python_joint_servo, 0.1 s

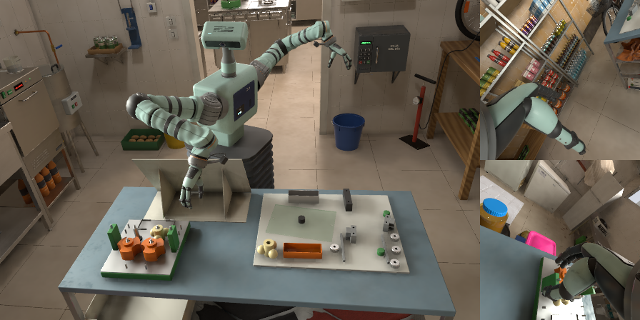R joints 74 132 -84 120 -139 99 -104, 247 -614 225, 0 -1 -100, -10 -100 1, 46, tips 13 10 105, 20 68 106, 5 69 105. L joints -30 92 61 111 123 -94 46, 359 471 330, 0 0 -100, -100 0 0, 81, tips 13 10 103, 18 -89 104, 3 -89 105. Torso joints 302. Base. Camera 957 -1378 1003, -47 70 -53, 85 51 -9
right.servo_j([1.292, 2.295, -1.470, 2.100, -2.428, 1.723, -1.810])
right.gripper.move(0.046)
right.move_thumb(0.013, 0.010, 0.105)
right.move_index(0.020, 0.068, 0.106)
right.move_middle(0.005, 0.069, 0.105)
left.servo_j([-0.523, 1.608, 1.062, 1.941, 2.142, -1.646, 0.795])
left.gripper.move(0.081)
left.move_thumb(0.013, 0.010, 0.103)
left.move_index(0.018, -0.089, 0.104)
left.move_middle(0.003, -0.089, 0.105)
torso.move(0.302)
base.move(0.000, 0.000, 0.000)

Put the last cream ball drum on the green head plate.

right.servo_j([1.316, 2.209, -1.418, 2.067, -2.431, 1.717, -1.906])
right.gripper.move(0.047)
right.move_thumb(0.013, 0.009, 0.105)
right.move_index(0.020, 0.069, 0.106)
right.move_middle(0.005, 0.070, 0.105)
left.servo_j([-0.524, 1.608, 1.059, 1.942, 2.139, -1.643, 0.794])
torso.move(0.303)
